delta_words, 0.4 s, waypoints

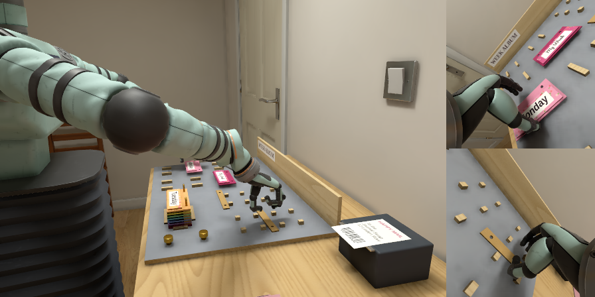R 97 354 681, 2 100 -5, 97 -1 23, 14, tips 14 20 90, 14 56 91, 5 37 61. L -131 337 1095, 0 100 0, -98 0 -19, 67, tips 13 1 104, 18 -79 106, 4 -79 105. Base. Camera 392, -1 27 96, 100 4 0

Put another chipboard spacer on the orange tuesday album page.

R left 3 down 3 tipright 1 open 2t500500500i500503501m499500501 L right 0 open 1t500500500i500499500m500500500 B500500500
